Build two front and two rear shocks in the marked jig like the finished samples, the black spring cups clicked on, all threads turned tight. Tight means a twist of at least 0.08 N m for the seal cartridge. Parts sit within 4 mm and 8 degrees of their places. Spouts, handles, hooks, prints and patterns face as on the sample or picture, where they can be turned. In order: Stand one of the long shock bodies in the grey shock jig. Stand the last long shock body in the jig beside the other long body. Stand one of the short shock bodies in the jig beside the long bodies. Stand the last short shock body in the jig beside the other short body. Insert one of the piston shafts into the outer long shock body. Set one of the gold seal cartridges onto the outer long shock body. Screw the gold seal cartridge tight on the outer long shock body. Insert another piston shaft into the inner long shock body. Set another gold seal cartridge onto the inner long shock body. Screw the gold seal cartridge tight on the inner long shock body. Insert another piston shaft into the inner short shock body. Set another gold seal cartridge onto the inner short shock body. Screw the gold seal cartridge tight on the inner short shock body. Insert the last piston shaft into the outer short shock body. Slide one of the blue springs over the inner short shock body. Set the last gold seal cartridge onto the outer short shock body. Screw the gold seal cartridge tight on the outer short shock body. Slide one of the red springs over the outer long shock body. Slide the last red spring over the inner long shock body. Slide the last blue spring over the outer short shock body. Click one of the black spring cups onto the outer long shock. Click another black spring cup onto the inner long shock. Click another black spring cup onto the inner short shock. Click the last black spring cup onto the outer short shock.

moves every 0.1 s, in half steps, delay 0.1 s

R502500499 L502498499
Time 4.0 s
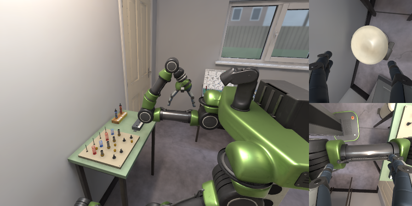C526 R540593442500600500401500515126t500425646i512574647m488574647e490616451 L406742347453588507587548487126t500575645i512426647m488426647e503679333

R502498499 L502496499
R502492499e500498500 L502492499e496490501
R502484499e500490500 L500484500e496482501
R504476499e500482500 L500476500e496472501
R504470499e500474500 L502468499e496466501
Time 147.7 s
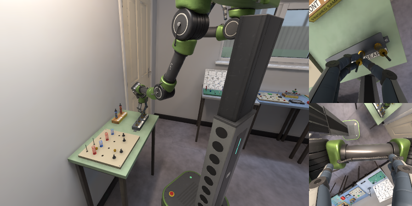C526 R599475527500600500437500578126t500425646i512574647m488574647e568497568 L474656529492599493577511562006t500512646i512489647m488488648e515578454

L502500493500634500500t500493496i500504497m500505497
L502498493498640499500t500490495i500506497m500507497
L500498494498640499500t500491496
L500498494498640499500t500492497i500507497
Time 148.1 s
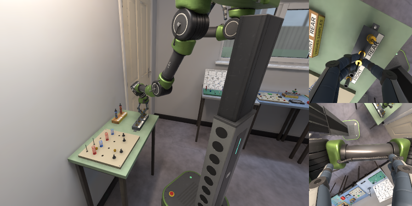C526 R599475527500600500437500578126t500425646i512574647m488574647e568497568 L474656528488599501599512495004t500511645i512490647m488489647e511574460

L500498494499640498500
L500498494500642500500
L499498496500642500500
L499498496498642501500
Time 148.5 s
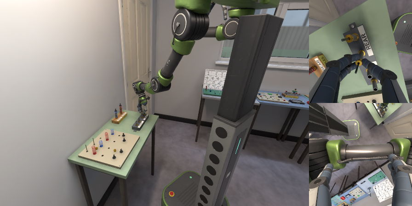C526 R599475527500600500437500578126t500425646i512574647m488574647e568497568 L474656528493599509562512422004t500511645i512490646m488489647e511571466

L497498497498640501500
L498498499498640501500
L498496499499640502500
L498498499499642502500
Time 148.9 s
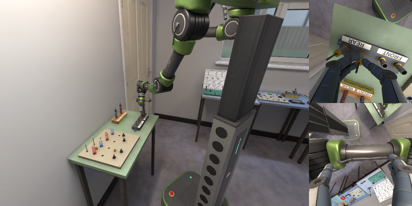C526 R599475527500600500437500578126t500425646i512574647m488574647e568497568 L474656528501599512493512401004t500511645i512491646m488489647e514572466

L498498499501642502500
L498498501500642500500
L498498501501640502500
L498498501501640502500
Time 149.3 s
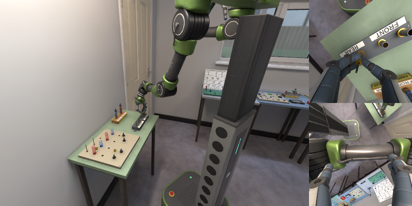C526 R599475527500600500437500578126t500425646i512574647m488574647e568497568 L473656528509599507421512440004t500511645i512491646m488489647e520577458

L500498500501640502500
L502498501501640502500
L502498501501636502500
L501498502502618501500t500495498i500503499m500505498
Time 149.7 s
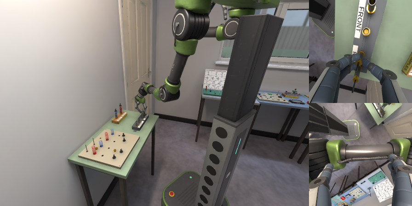C526 R599475527500600500437500578126t500425646i512574647m488574647e568497568 L473656529512599497403512520004t500511645i512491646m488489647e523581450

L500498500502580501500t500499500i500501500m500501500
Lt500501500i500499500m500498500
L501498498500516500500t500503500i500499499m500496500
Lt500504499i500498499m500494500
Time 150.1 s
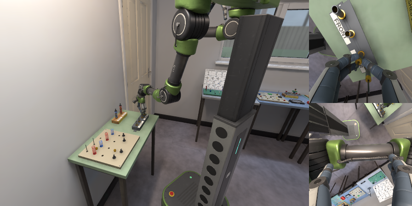C526 R599475527500600500437500578126t500425646i512574647m488574647e568497568 L473656529507599492435511575005t500511645i512488647m488490646e523582447

Lt500504500i500497500m500494501
Lt500503500i500497500
hold
Lt500502500i500498500
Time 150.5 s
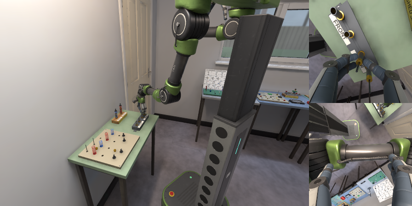C526 R599475527500600500437500578126t500425646i512574647m488574647e568497568 L473656529507599491437511577013t500515645i512486646m488485647e523582447

hold
L501496498500488500500
L501490498500450500500
L501484496500410500500
L499478496501384502500
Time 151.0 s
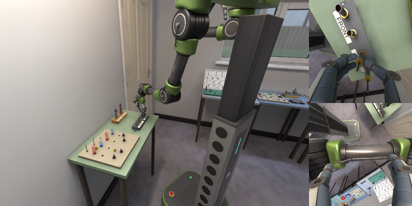C526 R599475527500600500437500578126t500425646i512574647m488574647e568497568 L474655529508599492430512570017t500517645i512484647m488484647e524582447

L498478499501374502500t500496501i500505500m500506500
L499484502501372502500
L498492501501372502500t500496500i500505500
L498498501501372502500i500501499m500502499
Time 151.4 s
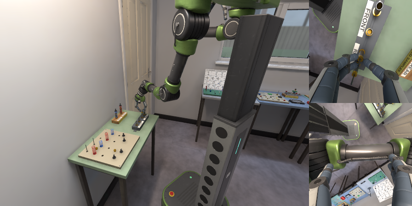C526 R599475527500600500437500578126t500425646i512574647m488574647e568497568 L473652529511599501401512497010t500514646i512487647m488488647e523580452

L498500499500372500500t500496499i500503499m500503499
L495498497500374500500t500499500i500501500m500501500
L495498495500386500500t500497499i500502500m500503499
L496498495500424500500t500496500i500503500m500504500
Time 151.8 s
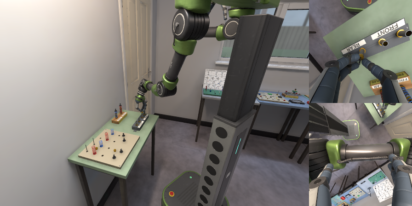C526 R599475527500600500437500578126t500425646i512574647m488574647e568497568 L473652529508599509430511429004t500511645i512489646m488490646e519576460

Li500504500m500504500
Lt500497501m500504501
Lt500497500i500504500
L502500499t500499500i500501500m500500499
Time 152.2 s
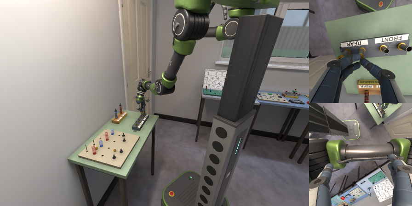C526 R599475527500600500437500578126t500425646i512574647m488574647e568497568 L472652529505599510449511414000t500508646i512492646m488494647e517574463

L502502499t500498499i500501499m500501499
L502508499500500500500
L501512498t500497499i500504499m500503500
Li500503500
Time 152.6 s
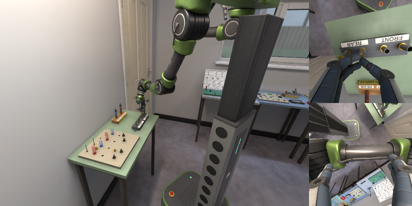C526 R599475527500600500437500578126t500425646i512574647m488574647e568497568 L472653529505599510449511414000t500507645i512492646m488495646e517574464

hold
Li500503500
Lm500501499
hold
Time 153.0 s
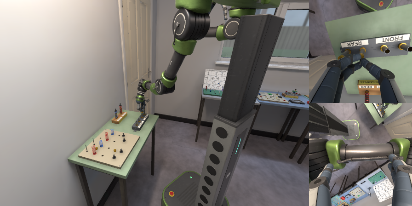C526 R599475527500600500437500578126t500425646i512574647m488574647e568497568 L472653529505599510449512414000t500508646i512493646m488497646e516574464

L503516495t500494498i500504499m500502499
L504528493t500491496i500507498m500505498
L504540493498508501500t500488494i500509497m500507497
L505540495498534501500
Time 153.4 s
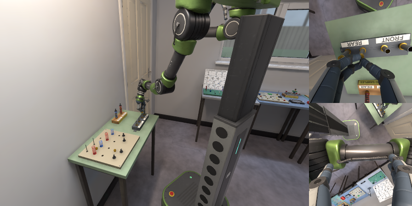C526 R599475527500600500437500578126t500425646i512574647m488574647e568497568 L472653530505599510449512415000t500507645i512493645m488498646e516574464

L507538494498562501500
L507538496498580501500
L507536496498578501500
L507536494500554500500
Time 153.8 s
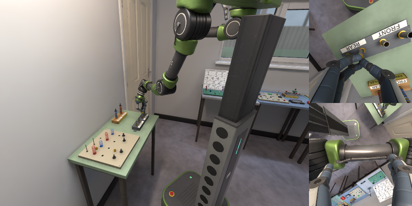C526 R600475527500600500437500578126t500425646i512574647m488574647e568498568 L473653530508599508427511432000t500506644i512494643m488499645e518574463

hold
hold
hold
L504524493
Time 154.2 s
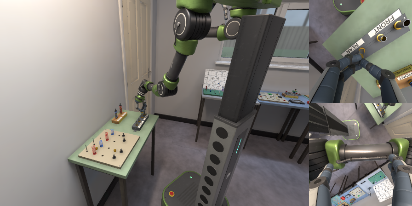C526 R600475527500600500437500578126t500425646i512574647m488574647e568498568 L473653530509599506414511451000t500506644i512494643m488499645e519576460

L503512495t500492498i500506501m500502499
L501504496t500494498i500504501m500501499
L501496496t500496499i500503501
L503494495t500499499i500501499m500501499
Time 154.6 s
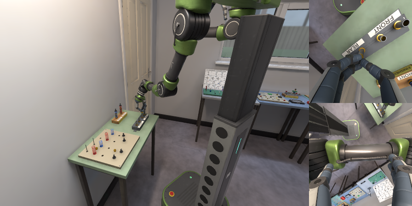C526 R599475528500600500437500578126t500425646i512574647m488574647e568498568 L473653530509599506414511451000t500506645i512494644m488498645e519577460

L503492495t500501499i500500499m500501500
L503492495t500502499i500498498m500499500
L501492496t500503499i500497499m500497500
Lt500504500i500496500m500495500
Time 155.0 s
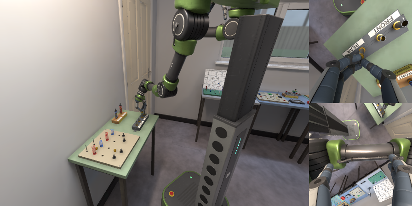C526 R599475527500600500437500578126t500425646i512574647m488574647e568497568 L473652530509599506414511451000t500509644i512493644m488498645e520577459

Lt500505501i500492502m500489501
Lt500505501i500494502m500490501
Lt500504501i500497502m500492501
hold
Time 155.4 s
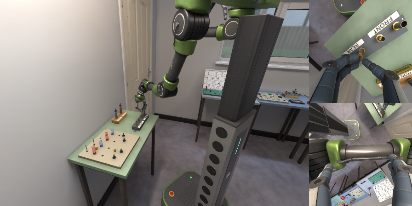C526 R599475527500600500437500578126t500425646i512574647m488574647e568497568 L473652530509599506414511451008t500513645i512487645m488490646e520577458

L501496498i500500501
L501484498
L501468498m500499500
L502440499i500499500
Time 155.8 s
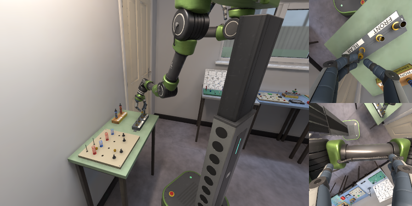C526 R599475527500600500437500578126t500425646i512574647m488574647e568497568 L473650530509599506414511451013t500515645i512486646m488486646e520577458

L498418494
L478418475
L454438449t500498500i500503500m500503500
L433466424500502500500t500499500i500501500m500501500
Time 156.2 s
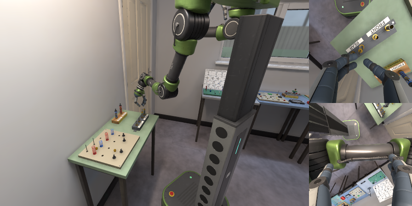C526 R599475527500600500437500578126t500425646i512574647m488574647e568497568 L471638528509599506414511451013t500515645i512485646m488485646e521578456

L420486410t500498500i500503500m500503500
L416500403498504501500i500501500m500501500
L414504402m500501500
L414508402t500499500i500501500m500501500
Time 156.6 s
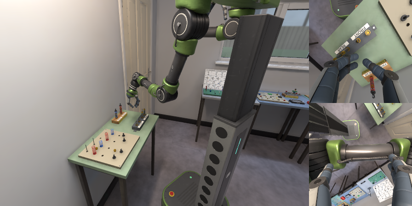C526 R599475527500600500437500578126t500425646i512574647m488574647e568497568 L457635513510599506413511452009t500513645i512487646m488487646e519580449

L414508404500502500500t500501500i500499500m500499500
L416512403t500499500i500501500m500501500
L414512404500502500500t500500501
L414514404499502502500
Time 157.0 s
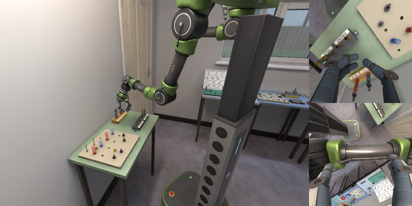C526 R599475527500600500437500578126t500425646i512574647m488574647e568497568 L442637496510599506412512453008t500513645i512487646m488488646e516581443

L414514404499504502500
L414514404
L416516403t500500499
L417518405500502500500
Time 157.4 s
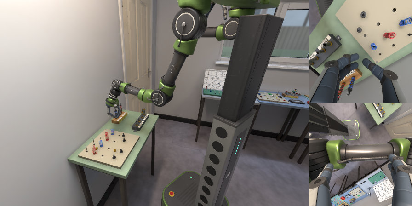C526 R599475527500600500437500578126t500425646i512574647m488574647e568497568 L427640479510599505411511455008t500513646i512488646m488488646e512581440

L417520405
L417524405499502502500
L417526407499504502500
L420532408
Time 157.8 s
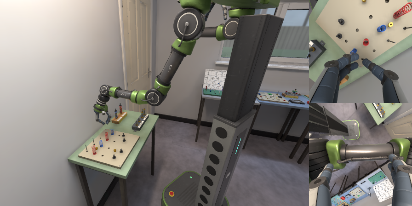C526 R599475527500600500437500578126t500425646i512574647m488574647e568497568 L412644463510599505411512456008t500513645i512488646m488488646e504578437

L423534414
L438536428
L453536443501502502500
L471532465
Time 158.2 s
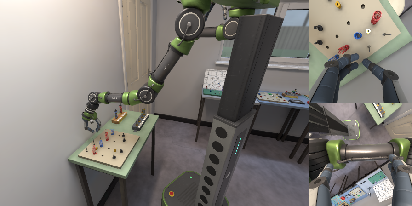C526 R598475527500600500437500578126t500425646i512574647m488574647e568497568 L399650449511599505410511457008t500513645i512488646m488488646e492574434

L486524479
L498514492
L501504498
hold
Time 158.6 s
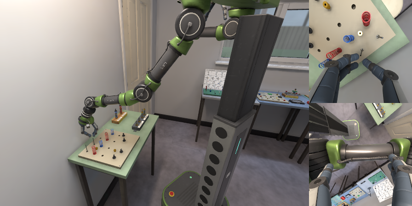C526 R598475527500600500437500578126t500425646i512574647m488574647e568497568 L396655445510599505410511458008t500513645i512488646m488488646e487571433

hold
hold
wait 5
L504508499
L504522501
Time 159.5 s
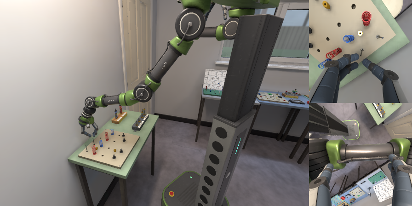C526 R598475527500600500437500578126t500425646i512574647m488574647e568497568 L396655445510599505410511458008t500513645i512488646m488488646e487571433

L504532501
L502534501
L502524499
L502514499t500498500i500503500m500503500
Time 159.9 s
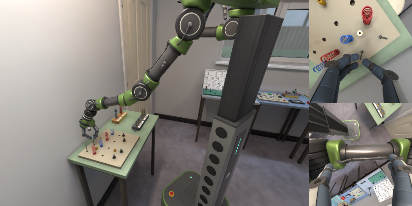C526 R598475527500600500437500578126t500425646i512574647m488574647e568497568 L396661445510599505410511458008t500513645i512488646m488488646e485569434

Lt500496500i500504500m500504500
Li500505500m500504500
Lt500496500i500505500m500505500
Lt500496500i500505500m500504500
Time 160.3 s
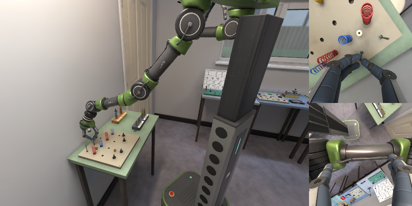C526 R598475527500600500437500578126t500425646i512574647m488574647e568497568 L396662445510599505410511458001t500510645i512492646m488492646e484568434

Lt500496500i500503500
Lt500499499i500501499m500500499
Lt500500499
Lm500499500
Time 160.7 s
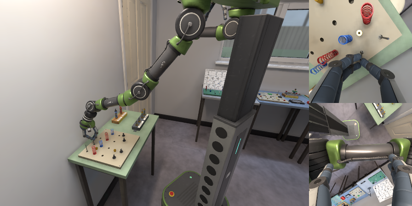C526 R598475527500600500437500578126t500425646i512574647m488574647e568497568 L396662445510599505410511458000t500508645i512493647m488495646e484568434

Lt500498499i500503499m500501500
Lt500498500
L504484499
L504468499
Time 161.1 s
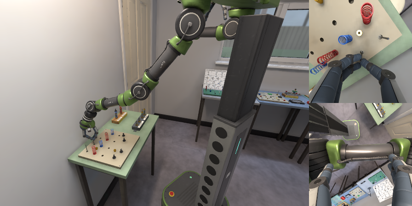C526 R598475527500600500437500578126t500425646i512574647m488574647e568497568 L396662445510599505410511458000t500508645i512494647m488495646e484568434

L504438499
L504412501
L519396515
L541400534
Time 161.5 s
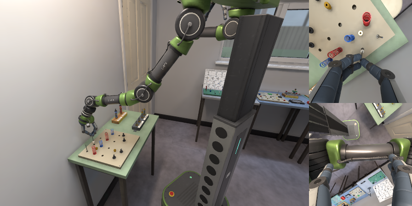C526 R598475527500600500437500578126t500425646i512574647m488574647e568497568 L396651445510599505410511458000t500508645i512494647m488495646e488571433

L567422560
L586446577
L598468591
L601480594499500498500
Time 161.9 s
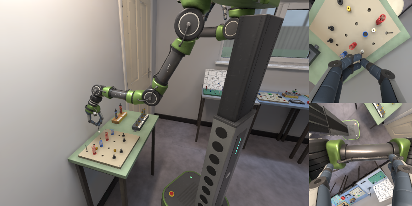C526 R598475527500600500437500578126t500425646i512574647m488574647e568497568 L405639454509599505410510458000t500508645i512494647m488496646e499577434

L601488594
L601492594
L601494594
L601496594
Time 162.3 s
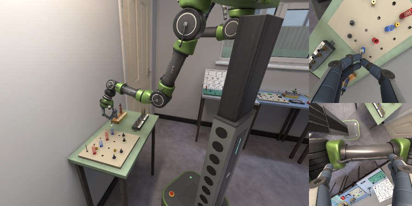C526 R599475527500600500437500578126t500425646i512574647m488574647e568497568 L424636473510599504410510458000t500508645i512494647m488496646e510581437

L601498594
L601502594
L601504594
L601506592
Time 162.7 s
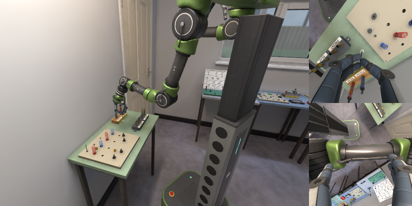C526 R599475527500600500437500578126t500425646i512574647m488574647e568497568 L440636487509599504410510458000t500508645i512494647m488496646e518582438

L598508591
L596510589
L587512579
L573514567
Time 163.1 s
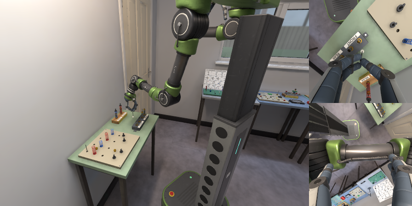C526 R599475527500600500437500578126t500425646i512574647m488574647e568497568 L459638506510599504410510458000t500508645i512494647m488496646e522583442

L550514546
L533512528
L516508512
hold
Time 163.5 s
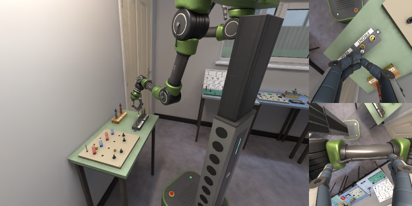C526 R599475527500600500437500578126t500425646i512574647m488574647e568497568 L467640514510599504410511458000t500508645i512494647m488496646e524582445

L502500499
hold
hold
hold
hold
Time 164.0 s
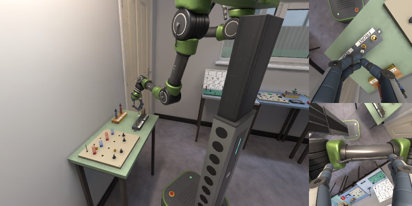C526 R599475527500600500437500578126t500425646i512574647m488574647e568497568 L468641514510599504410511458000t500508645i512494647m488496646e524582445

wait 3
L503504495
L502510493
L502514493502500501500
L502514493
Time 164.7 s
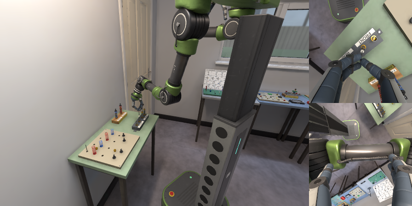C526 R599475527500600500437500578126t500425646i512574647m488574647e568497568 L468642514510599504410511458000t500508645i512494647m488496646e524582445

L503512495
L501512496
L501514498
L501516498
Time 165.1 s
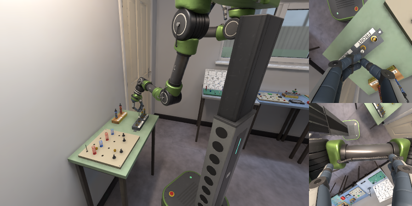C526 R599475527500600500437500578126t500425646i512574647m488574647e568497568 L468644513510599505410511458000t500508645i512494647m488496646e524582444

L501520498
L501522498
L501524498
L501526498
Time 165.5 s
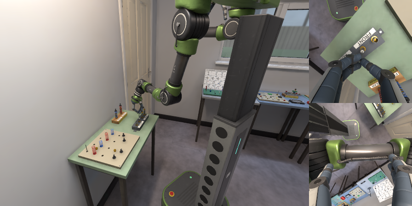C526 R599475527500600500437500578126t500425646i512574647m488574647e568497568 L468647513510599505410511458000t500508645i512494647m488496646e524582444

L500524500
L501522498
hold
L501506498
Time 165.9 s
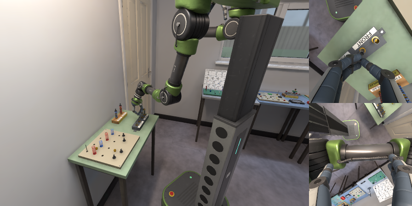C526 R599475527500600500437500578126t500425646i512574647m488574647e568497568 L468652513510599505410511458000t500508645i512494647m488496646e524582445

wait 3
Li500501500
Lt500500499i500501500
Lt500502500i500498500m500498500
Lt500503500i500497500m500497500
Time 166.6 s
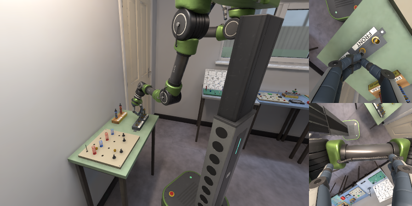C526 R599475527500600500437500578126t500425646i512574647m488574647e568497568 L468653513510599505410511458000t500508645i512493647m488496646e524582445

L501492498t500504500i500496499m500495500
L501480498t500506500i500494500m500493500
L499456498m500494501
L499430498m500495501
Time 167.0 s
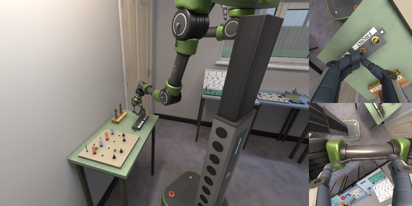C526 R599475527500600500437500578126t500425646i512574647m488574647e568497568 L468652513509599505410511458004t500512645i512490646m488491646e524582444

L493426477500498500500
L481446439500492500500
L466476404499486498500t500504500i500496500m500496500
L457496385499484498500m500496500
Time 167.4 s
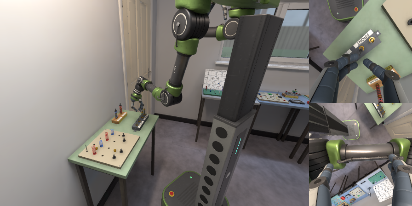C526 R599475527500600500437500578126t500425646i512574647m488574647e568497568 L467641510509599506410511457011t500515645i512486647m488487646e525583441

L455506378500484500500
L457512377500484500500t500501500
L457516379498484501500
L457520379498484501500
